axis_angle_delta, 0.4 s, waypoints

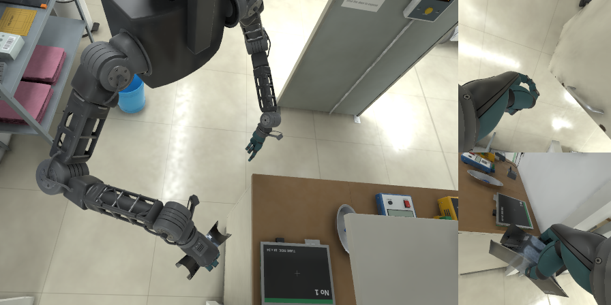R 532 -331 1030, -1 1 -100, 99 15 -1, 36, tips 15 21 125, 21 72 126, 4 71 125, -12 70 122. L 349 137 721, 13 -90 -41, 7 -40 91, 0, tips 33 -78 94, 29 -110 121, 6 -40 64, -10 -37 59. Base. Camera 548 -420 1910, -21 38 -90, 68 72 15

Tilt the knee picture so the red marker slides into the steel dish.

right position: -0.1 0.0 0.0; gripper: 2.0; thumb: 0.0 0.9 -0.2; index: 0.0 -0.5 -0.1; middle: 0.0 -0.3 -0.1; ring: 0.0 0.0 0.0
left position: -0.1 -0.1 0.0; thumb: -0.1 0.0 0.0; index: 0.0 0.0 0.0; middle: 0.0 0.0 0.0; ring: 0.0 0.0 0.0
base: 0.4 -0.3 2.1
